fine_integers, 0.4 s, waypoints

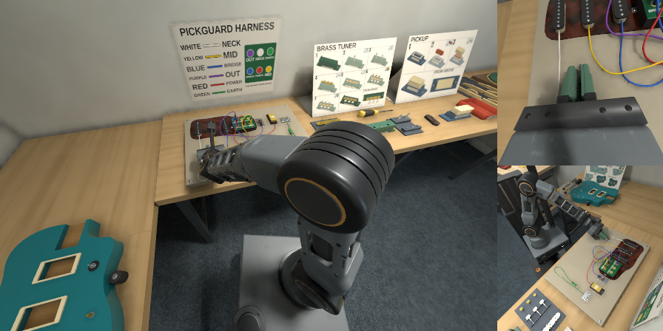R 444 333 22, 82 30 -48, 34 -94 0, 8. Base. Camera 14 170 493, 61 3 -79, 4 -100 0
44380,33348,2243,-25228,-4447,-14918,793,0,0,0

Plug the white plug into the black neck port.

48908,30345,10336,-24818,1721,-15825,46,8,1,0
